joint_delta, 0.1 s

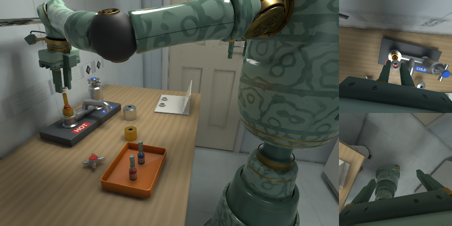R joints 93 54 -88 117 -127 111 -153, 414 -232 203, 0 0 -100, 0 -100 0, 110. L joints 47 75 -35 78 108 -108 66, 438 602 172, 10 8 -99, 57 -82 0, 25. Torso joints 392. Base. Camera -266 698 409, 72 -53 -45, -58 -81 3

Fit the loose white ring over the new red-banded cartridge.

L498500500499499503498494
